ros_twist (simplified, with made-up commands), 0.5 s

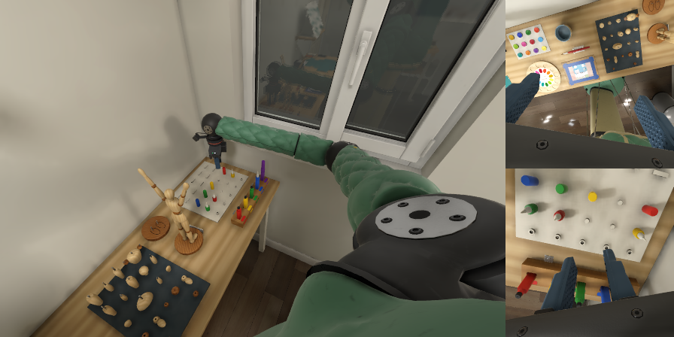R 805 -357 986, -1 0 -100, 81 -59 0, 32. L 563 309 1551, 0 0 -100, 0 -100 0, 110. Base. Head -37 43. Camera 129 -49 1651, 58 -43 -69, -60 -80 1

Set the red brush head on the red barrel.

right_twist: {linear: {x: -0.053, y: 0.104, z: -0.185}, angular: {x: 0.00, y: 0.00, z: 1.40}}
right_gripper: {position: 0.032}
left_twist: {linear: {x: 0.000, y: 0.001, z: 0.000}, angular: {x: 0.00, y: 0.00, z: 0.00}}
left_gripper: {position: 0.110}
cmd_vel: {linear: {x: 0.000, y: 0.000}, angular: {z: 0.000}}
head: {pan: 0.00, tilt: 0.00}
